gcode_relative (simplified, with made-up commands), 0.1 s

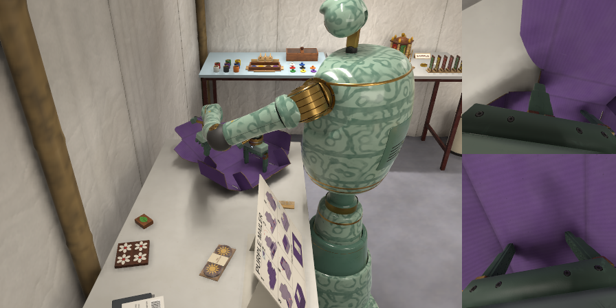R 422 23 15, 0 0 -100, 100 -4 0, 101. L 557 194 108, 24 -1 -97, -5 -100 0, 0. Base. Camera -539 1195 982, 59 -62 -51, -74 -68 -3

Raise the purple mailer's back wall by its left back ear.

T1 G91 G1 X0.0 Y0.0 Z0.0 A0.0 B0.0 C0.0 S101.1
T2 G91 G1 X-13.1 Y-0.3 Z-0.8 A0.0 B-0.1 C0.0 S0.0
